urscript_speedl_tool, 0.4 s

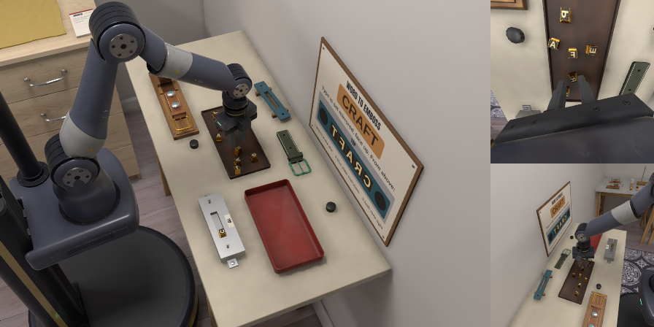R -29 1056 926, 0 100 0, 77 0 63, 26. Base. Camera 1117, 0 78 62, 100 0 0

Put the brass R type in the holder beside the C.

speedl(in_tool([0.002, 0.000, 0.059, 0.00, 0.00, 0.00]), a=5)
rq_move(195)
set_base([0.000, 0.000, 0.000])
